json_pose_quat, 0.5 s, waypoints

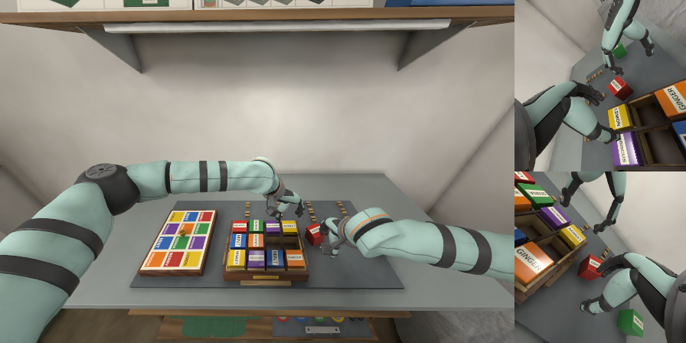R 460 -178 93, -1 -1 -100, 100 5 -1, 58, tips 13 4 104, 20 74 105, 6 75 106. L 528 -70 121, 0 1 -100, -44 90 1, 59, tips 12 -3 105, 20 -75 105, 6 -75 106. Base. Camera 159 4 538, 83 5 -56, 6 -100 -1
{"right": {"position": [0.460, -0.178, 0.093], "rotation": [0.001, 0.689, 0.724, -0.007], "gripper": 0.058, "thumb": [0.013, 0.004, 0.104], "index": [0.020, 0.074, 0.105], "middle": [0.006, 0.075, 0.106]}, "left": {"position": [0.528, -0.070, 0.121], "rotation": [0.002, 0.226, -0.974, -0.004], "gripper": 0.059, "thumb": [0.012, -0.003, 0.105], "index": [0.020, -0.075, 0.105], "middle": [0.006, -0.075, 0.106]}, "base": [0.000, 0.000, 0.000]}

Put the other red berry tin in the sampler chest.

{"right": {"position": [0.489, -0.301, 0.092], "rotation": [-0.002, 0.686, 0.728, -0.001], "thumb": [0.013, 0.003, 0.104]}, "left": {"position": [0.528, -0.163, 0.086], "rotation": [-0.001, 0.227, -0.974, -0.001], "thumb": [0.012, -0.004, 0.105]}}
